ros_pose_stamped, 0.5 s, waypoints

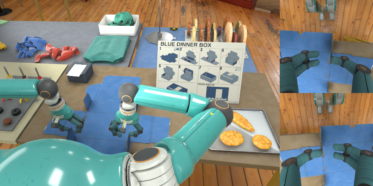R 365 -113 77, 0 13 -99, 4 99 13, 25, tips 0 -18 127, 12 24 131, -12 23 131. L 376 119 76, -1 -14 -99, 5 99 -14, 25, tips 0 18 127, 12 -24 131, -12 -24 130. Base. Camera -206 -256 805, 75 10 -65, 9 -99 -5
right_pose: {position: {x: 0.3647, y: -0.1133, z: 0.0766}, orientation: {x: 0.019, y: 0.998, z: 0.066, w: 0.001}}
right_gripper: {position: 0.0247}
right_thumb: {thumb_x: 0.0000, thumb_y: -0.0183, thumb_z: 0.1271}
right_index: {index_x: 0.0115, index_y: 0.0236, index_z: 0.1306}
right_middle: {middle_x: -0.0115, middle_y: 0.0233, middle_z: 0.1311}
left_pose: {position: {x: 0.3758, y: 0.1191, z: 0.0763}, orientation: {x: -0.025, y: -0.997, z: 0.071, w: 0.001}}
left_gripper: {position: 0.0250}
left_thumb: {thumb_x: 0.0000, thumb_y: 0.0182, thumb_z: 0.1268}
left_index: {index_x: 0.0115, index_y: -0.0240, index_z: 0.1307}
left_middle: {middle_x: -0.0115, middle_y: -0.0237, middle_z: 0.1305}
base: {forward: 0.0000, left: 0.0000, turn_left: 0.000}

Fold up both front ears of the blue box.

right_pose: {position: {x: 0.3668, y: -0.0666, z: 0.0690}, orientation: {x: 0.018, y: 0.989, z: 0.144, w: 0.001}}
right_gripper: {position: 0.0329}
right_thumb: {thumb_x: 0.0000, thumb_y: -0.0270, thumb_z: 0.1304}
right_index: {index_x: 0.0115, index_y: 0.0242, index_z: 0.1301}
right_middle: {middle_x: -0.0115, middle_y: 0.0234, middle_z: 0.1311}
left_pose: {position: {x: 0.3727, y: 0.0719, z: 0.0690}, orientation: {x: -0.025, y: -0.988, z: 0.151, w: 0.003}}
left_gripper: {position: 0.0337}
left_thumb: {thumb_x: 0.0000, thumb_y: 0.0275, thumb_z: 0.1315}
left_index: {index_x: 0.0115, index_y: -0.0236, index_z: 0.1304}
left_middle: {middle_x: -0.0115, middle_y: -0.0238, middle_z: 0.1304}
base: {forward: -0.0001, left: -0.0002, turn_left: 0.000}
